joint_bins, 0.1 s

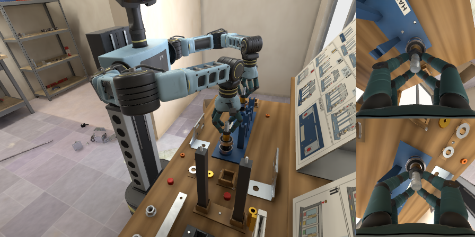R joints 106 32 -102 102 -77 83 41, 450 -88 120, -1 0 -100, -89 -45 0, 22, tips 19 -19 131, 19 20 131, -19 10 128, -19 -10 128. L joints 92 52 -86 105 -88 95 -160, 467 211 120, 0 0 -100, -84 55 0, 22, tips 19 18 131, 19 -20 131, -19 -9 128, -19 9 128. Torso joints 619. Base. Camera 584 -653 543, -43 72 -55, 89 45 -10

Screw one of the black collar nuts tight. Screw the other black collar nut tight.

128 128 128 128 128 128 121 20 127 126 129 128 132 129 128 128 128 128 128 128 128 129 128 129 128 128 135 19 129 131 129 128 124 130 128 128 128 128 128 128 128 128 128 128
